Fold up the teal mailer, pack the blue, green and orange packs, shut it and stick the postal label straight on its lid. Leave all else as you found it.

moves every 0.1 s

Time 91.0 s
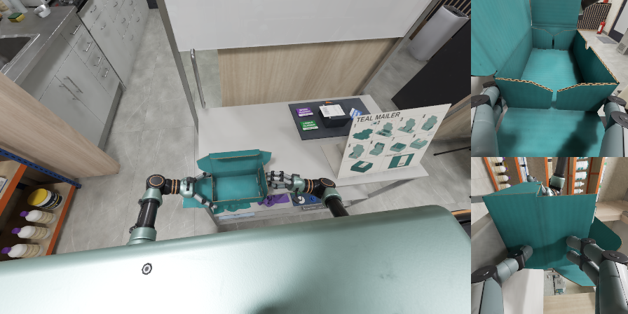C560 R538672319401499513501400502047t500467645i512532647m488532647e591626246 L480683313591539511512500401126t500581642i512433649m488434648e438630234 E493560

R492497505503490496500
R495498503502494498500
hold
hold
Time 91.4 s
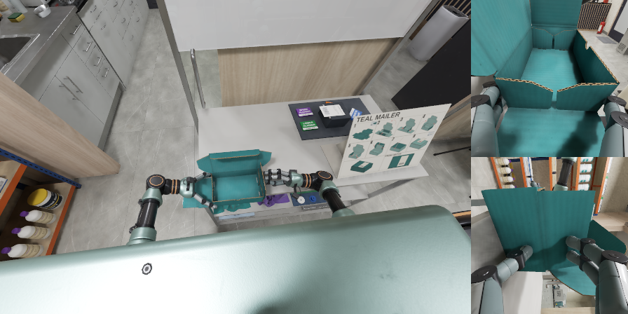C560 R537671321400501506499400500047t500467645i512531647m488532647e589626252 L480683313591539511512500401126t500581642i512433649m488434648e438630234 E493560

R497497501500497494500t500501500m500499500
R495494503500494488500t500503500i500498500m500497500
R494492505500493486500t500506499i500495499m500495499
R493493504500493487500t500507499i500495499m500495499
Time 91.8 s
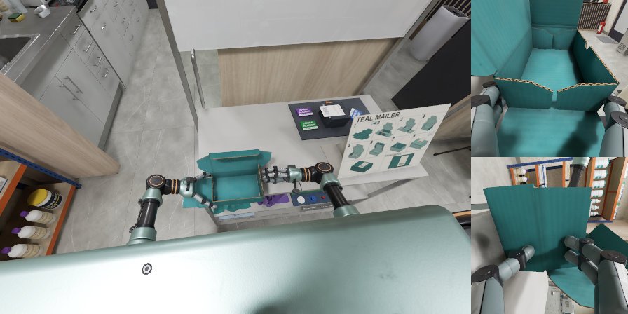C560 R535670322401515499485401499042t500470645i512529646m488530647e590625251 L480683313591539511512501401126t500581642i512433649m488434648e438630234 E493560

R493493505500492487500t500499500i500501500m500500501
R493493504500492487500t500495501i500505501m500504501
R494496502501496487500i500507502
R494501500502499488500t500496500m500506500
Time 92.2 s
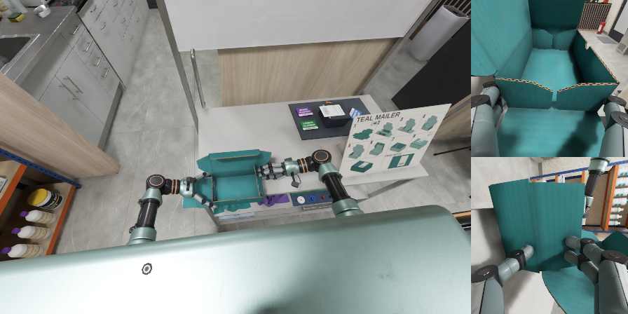C560 R533668323407536490465407496046t500468645i512532647m488530647e590625253 L480683313591539511512500401126t500582642i512433649m488434648e438630234 E493560

R494503499501500489500t500496500i500503500m500507500
R494503499501500490500t500496500i500503500m500507500
R494503499501500490500t500496500i500504499m500504500
R494504498501500489500t500496500i500505500m500503500
